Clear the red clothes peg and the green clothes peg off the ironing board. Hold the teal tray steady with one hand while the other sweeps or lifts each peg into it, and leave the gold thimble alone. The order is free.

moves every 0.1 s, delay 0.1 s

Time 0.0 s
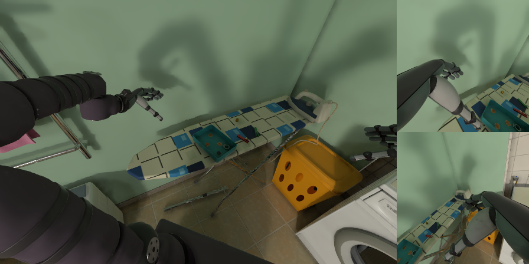C546 R611581317453565560575493566114t515476637i521609641m504609641r487610636l472611618e567537191 L457600386572565523514519403114t515524637i521391641m504391641r487390636l472389618e427532267

hold
Rm500498500
Ri498500500m500476498r500488501l500497502
Ri496500500m501443479r501451491l498472508
Ri495500500m502433452r502429464l501433494
Ri496500500m502455446r504440438l505424460
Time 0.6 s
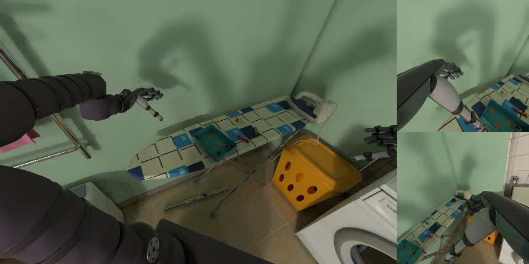C546 R611581317453565560575493566097t515476637i518609641m505566629r488576633l471593625e567537191 L457600386572565523514519403114t515524637i521391641m504391641r487390636l472389618e427532267

Rm502482463r503471451l507454439
Rl504487453
Rm500499495r500499492l502502483
Rr500501493l501501495
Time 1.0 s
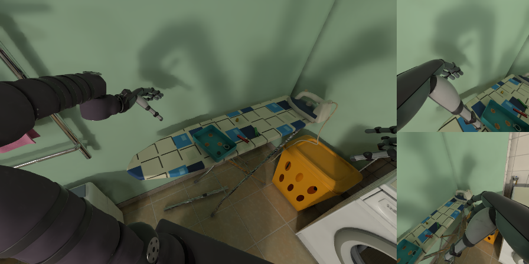C546 R611581317453565560575493566082t515475637i515609641m507535582r492532577l477531566e567537191 L457600386572565523514519403114t515524637i521391641m504391641r487390636l472389618e427532267

hold
Rl500501497 Le495502498
L500499499
R500499499 Le490504497
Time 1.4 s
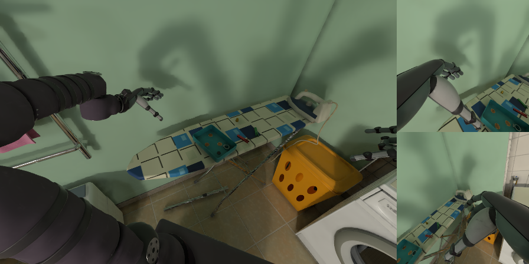C546 R611582317453565560575493566082t515475637i515609641m506535580r492533570l478532563e567537191 L457600386572565523514519403114t515524637i521391641m504391641r487390636l472389618e427532267

R500499499
Le488504497
Le488505497
L500500500e487506497
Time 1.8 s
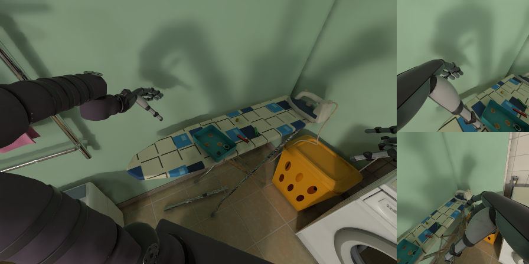C546 R611581317453565560575493566082t515475637i515609641m506535580r492533570l478532563e567537191 L457600385572565523514519403114t515524637i521391641m504391641r487390636l472389618e423534266

Le488506497
Rt500504502i500495500 Lt500496502i500505500m500505500r500505500l500504502e488506497
R499501501t500511502i500488500 L501500499501500501500t500489502i500512500m500512500r500512500l501510503
R497503503499500499500t500511502i500488500 L502501499501501502500i500512500m500512500r500512500
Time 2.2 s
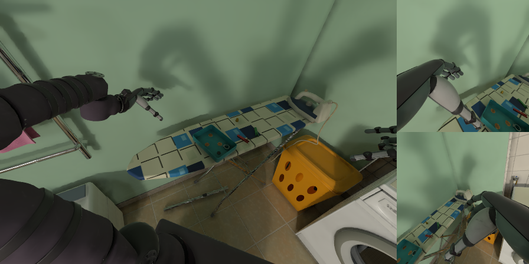C546 R611581317453565560575493566079t515477638i515606641m506535580r492533570l478532563e567537191 L457600386572565523514519403114t515522638i521394641m504393640r488393636l472391619e420535265

R494507508498499499500t500513501i500488500 L505504499503502504500t500486501i500512500m500512500r500512500l500513500
R491510512497499498500t500513500i500488500 L507506499504503507500t500487500i500512500m500512500r500512500l500510499
R487514518496499497500t500512500i500488500 L511509499506504510500t500488500i500512500m500512500r500512500l500510499e495502500
R483518523495499497500t500510500i500488500 L513511499507505513500t500490500i500512500m500512500r500512500l500511500e495503501
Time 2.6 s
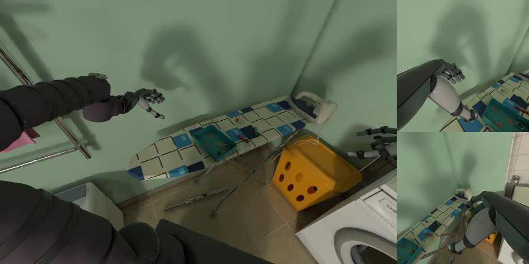C546 R609584320454567558574494567052t515495640i515590641m506535580r492533570l478532563e567536193 L458602385569568523510523403079t515504640i521411641m504410641r488410636l473408621e418536265

R479523529494499496500t500512500i500488500 L517515498509506515500t500488500i500512500m500512500r500512500l500512500
R476527533493498495500t500512500i500488500 L519517498510507517500t500489500i500512500m500512500r500512500l500512500
R474529535492498495500i500488500 L521519497511508519500t500492500i500512500m500512500r500512500l500512500
R473530536492498495500t500505500i500488500 L522519497512508520500t500495500i500512500m500512500r500512500l500512500
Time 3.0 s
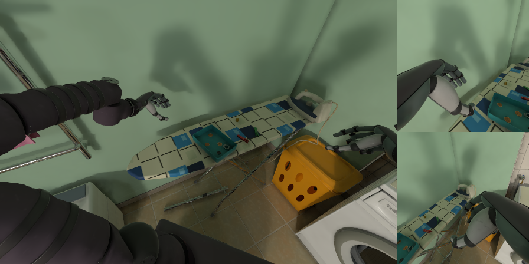C546 R602592329456574551573495569031t515509640i515574641m506535580r492533570l478532563e568533202 L463607385558577526498534406050t515491640i521426641m504425641r488425636l473422621e417537266

R473530537492498495500t500503500i500495500 L522519497512508520500t500496500i500505500m500505500r500505500l500505500
R473530537492498494500t500504500i500496500 L521519497512508520500t500495500i500504500m500504500r500504500l500504500
R475528533493498495500t500506500 L519518497511507518500t500493500m500502500
R477524530495499496500t500499500i500495499m500500499e506497531 L518516497509507516500t500497499i500506499m500504499
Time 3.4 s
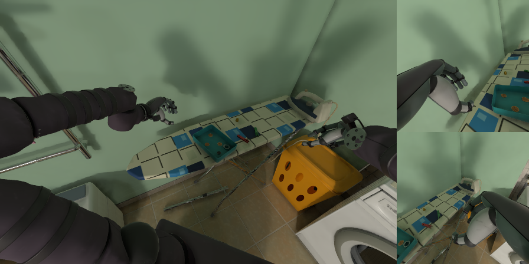C546 R594603341460581542571498571021t515514640i515566641m506535580r492533570l478532563e568529215 L470614385542585533481544412036t515485640i521434641m504434641r488433636l473431621e414538268

R480521526496499497500t500510498i501486496m500500497r500500497l500500498e509499526 L516514497508506514500t500497500i500501500m500501500
R481518523497499498500t500504499i500497499m501500500r500499500l500500499e511501522 L514512497507505513500t500492499i500504499m500502500
R483517520498499498500t501513498i501492498m500500498r500500498l500500498e516503518 L513511497507504512500t500498500i500498500m500499500
R484516517498499499500t500498501i499508502m500500502r500500502l500500501 L512510498506504511500m500499500
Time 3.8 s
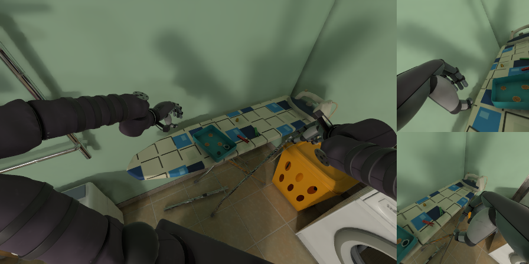C546 R588611350462585537570500572010t515521639i516558639m507535579r492532569l478532562e571529225 L474620384530587539467548418026t515478639i521438640m504437640r488435636l473432621e412540272

R484516517 L512510498505505511500
R482518522499500499500 L514513498505505513500
R480521527 L517516497505507515500
R477525533 L520518497504507518500
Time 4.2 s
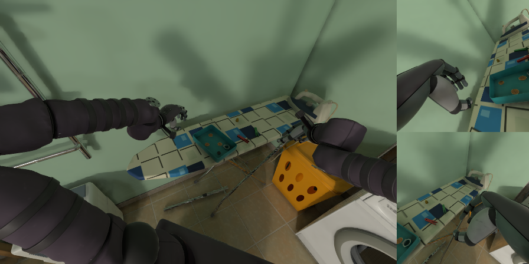C546 R582617357463587534569501572015t515520640i515564640m507535580r492532570l478532562e586534230 L478624384520588543456547424029t515480639i521436640m504435640r488435636l473432621e414539275

R475528535 L521519498502508520500
R473531536 L522520498499508522500
R473532535 L522521498497508522500
R473532534 L522521499496507522500e575484512
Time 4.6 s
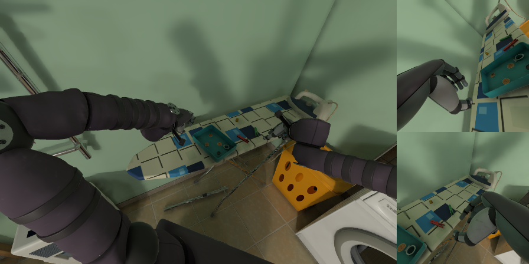C546 R574633373464587534569501572015t515519640i515564640m507535580r492532570l478532562e613558251 L487636386500590543437534430029t515480639i521436640m504435640r488435636l473432621e435537284

R474532533 L522521499495507522500e585487508
R476531530 L520518499495507521500e589492503
R479529527 L518516499496506519500
R482525521 L514514498496505516500
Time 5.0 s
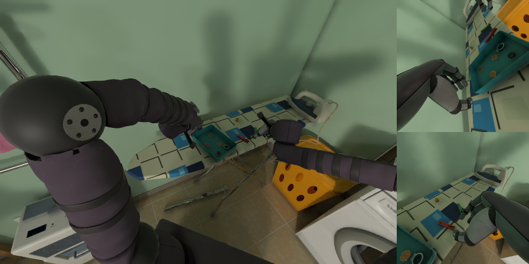C546 R567643383464587534569501572015t515519640i515564640m507535580r492532570l478532562e616568264 L492643386483591539427515434029t515480639i521436640m504435640r488435636l473432621e455534286

R486520517 L512512498497504513500
R490515511 L508509498498503509500
R493510507 L505505499498502506500
R496506503 L502503499499501503500
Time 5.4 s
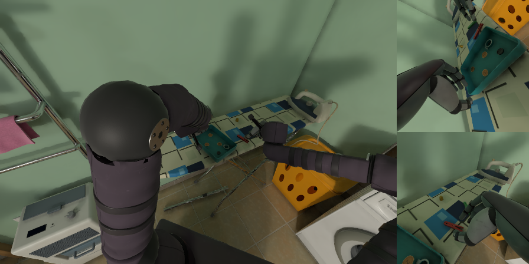C546 R563650388464587534569500572015t515519640i515564640m507535580r492532570l478532562e616576274 L495647385472589537423502437029t515480639i521436640m504435640r488435636l473432621e476535285

hold
hold
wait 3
R499498499 L500498499
hold
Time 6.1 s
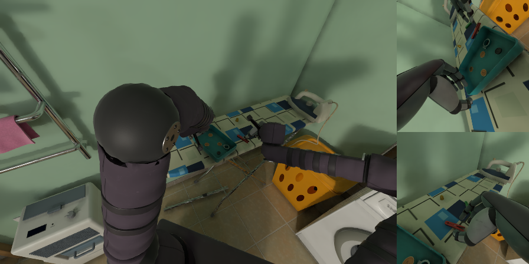C546 R562651389464586535569500572015t515519640i515564640m507535580r492532570l478532562e616577276 L496647385470588536422500437029t515480639i521436640m504435640r488435636l473432621e480536285

hold
L499499499
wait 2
R499502502 L500502500
R498506505 L500505501
R496513511 L502511502
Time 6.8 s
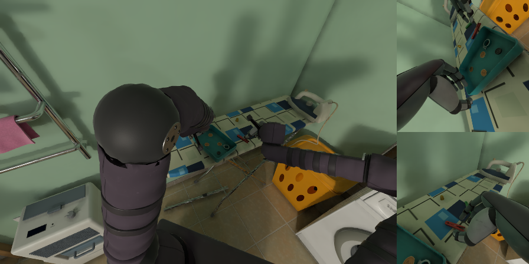C546 R562651389464586535569500572015t515519640i515564640m507535580r492532570l478532562e616577276 L496647385470588537422500437029t515480639i521436640m504435640r488435636l473432621e480536285

R495518515500499499500 L503516503500501500500
R495521515 L503521503
R496521512 L503523503
R497516507 L502521502
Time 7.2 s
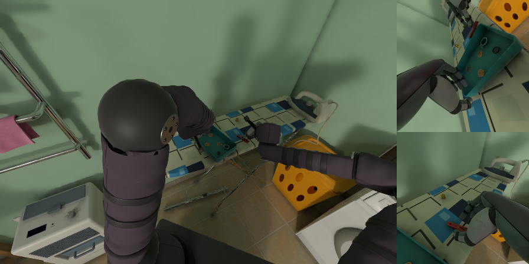C546 R561657394464587534569500573015t515519640i515564640m507535580r492532570l478532562e615584283 L497653386470588537422500438029t515480639i521436640m504435640r488435636l473432621e478537293

R499511503 L501517501
R499505501 L500512500
L500507499
L500504499
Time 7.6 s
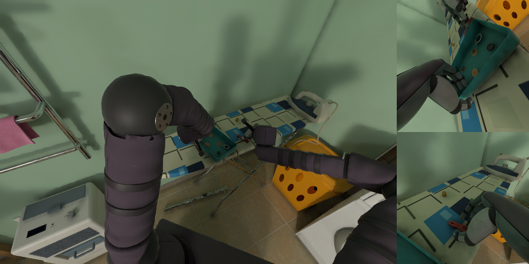C546 R560661395464587534569500573015t515519640i515564640m507535580r492532570l478532562e615586284 L497659387470588537422500438029t515480639i521436640m504435640r488435636l473432621e476539297

hold
hold
Lt500496500i500504500m500505500r500505500l500505500
L499499499
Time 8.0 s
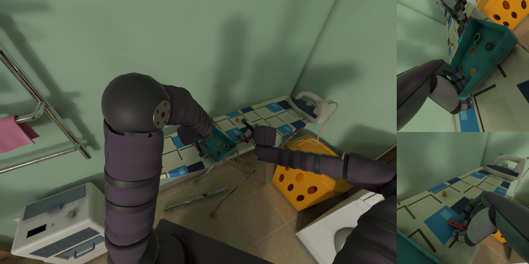C546 R560661396464587534569500573015t515519640i515564640m507535580r492532570l478532562e615586284 L497660387471588537422500438029t515480639i521436640m504435640r488435636l473432621e475539299

Lt500496500i500504500m500505500r500505500l500505500
Lt500496500i500504500m500505500r500505500l500505500
Li500504500m500505500r500505500l500505500
Lt500497500i500504500m500505500r500505500l500505500
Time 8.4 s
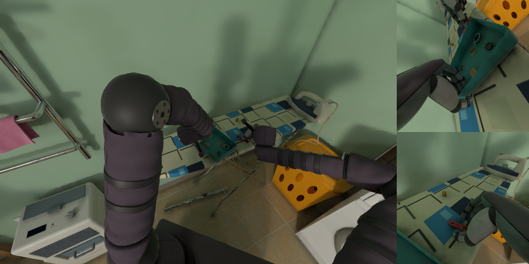C546 R560661396464587534569500573015t515519640i515564640m507535580r492532570l478532562e615586284 L497660387471588537422500438018t515475639i521442640m504442640r488442636l473439621e475539299

Lt500496500i500504500m500505500r500505500l500505500
Li500504500m500505500r500505500l500505500
Lt500496500i500504500m500505500r500505500l500505500
Lt499496500i500504500m500505500r500505500l500505500
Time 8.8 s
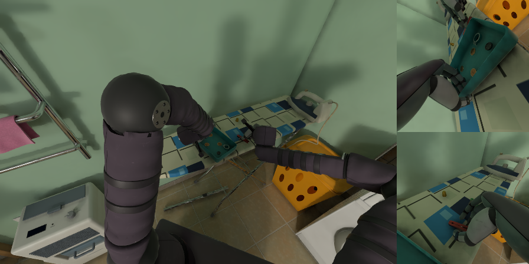C546 R560661396464587534569500573015t515519640i515564640m507535580r492532570l478532562e615586284 L497660387471588537422500438009t516471639i521446640m504448641r487447636l473445621e475539299

Lt499496500i500504500m500505500r500505500l500505500
Lt500496500i500505500m500500499
Lt500501500i500505500r500501500
Lt500497499i500500499m500502499r500501499l500503500
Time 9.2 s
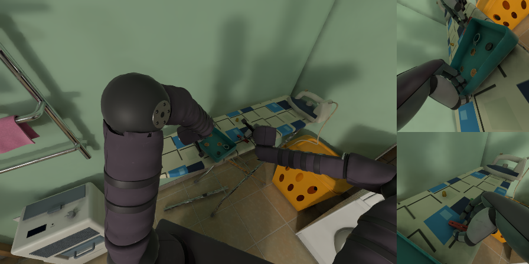C546 R560661396464587534569500573015t515519640i515564640m507535580r492532570l478532562e615586284 L497660387471588537422500438001t515468640i521451640m504452641r487452637l473451621e475539299

Lt501493498i499501499m500504500r500502499
Lt501491497i499501498
Lt501492498i500502499m500503499l500501500
Li500502499r501502499l500501500
